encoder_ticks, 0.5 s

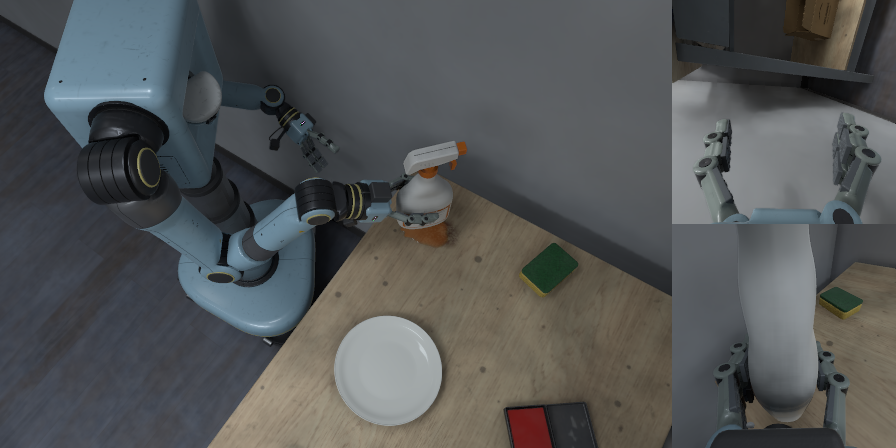R joints 10 2 132 12 -73 0, 544 -208 1020, 90 18 -39, 15 -98 -10, 55. L joints -30 2 106 73 -41 11, 320 106 703, 66 -62 -42, -40 17 -90, 104. Torso joints 424. Camera 443 -689 1903, -8 44 -89, 100 0 -9
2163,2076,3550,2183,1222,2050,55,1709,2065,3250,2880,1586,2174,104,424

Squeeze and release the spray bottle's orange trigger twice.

1983,1982,3623,2387,1273,1804,44,1751,2065,3173,3002,1547,2256,104,424
